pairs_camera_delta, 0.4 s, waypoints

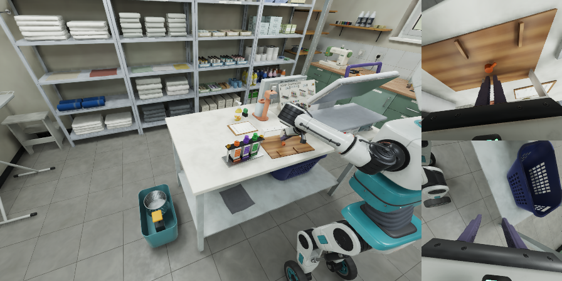R 1087 236 1192, -19 53 83, 19 -81 56, 60. L 497 -12 1202, -13 31 94, -98 9 -17, 9. Base. Camera 1610, 3 -79 -61

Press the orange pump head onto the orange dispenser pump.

L: position x=+5 y=-5 z=-34 rotation rx=-10.2 ry=+6.5 rz=+4.1 grip=+30 | base forward=+0 left=+0 turn_left=+0.0
